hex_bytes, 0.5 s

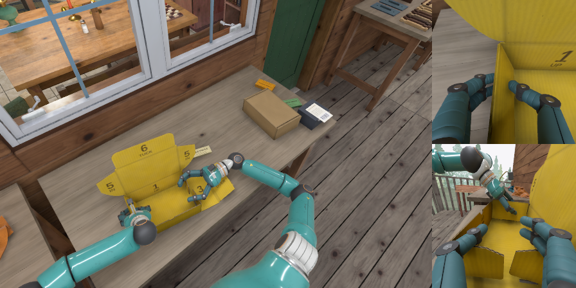R -76 915 489, -83 9 -55, -55 -14 82, 55, tips 0 -37 145, 12 35 146, -12 35 146. L -270 955 418, -40 71 59, 86 7 50, 15, tips 0 15 142, 12 -18 144, -12 -17 144. Base. Camera 1006, 3 79 62, 100 -4 0

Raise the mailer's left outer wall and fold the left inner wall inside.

8008008007FB81580C8BA8008008008008008008008008007E87B98238AA86486CFF98007B77ED8008307F2800832805800800800
